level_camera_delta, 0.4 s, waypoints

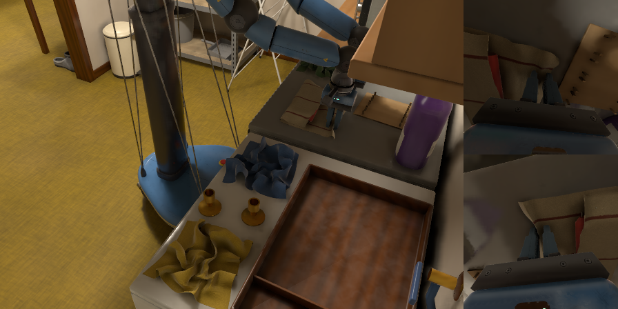R 324 747 977, 0 100 0, -89 0 46, 14. L 392 747 1104, 0 100 0, 89 -1 -46, 16. Base. Camera 1610, 0 67 74, 100 0 0

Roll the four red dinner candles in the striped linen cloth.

R497501502500500500495 L497501502501500501496 B500500500
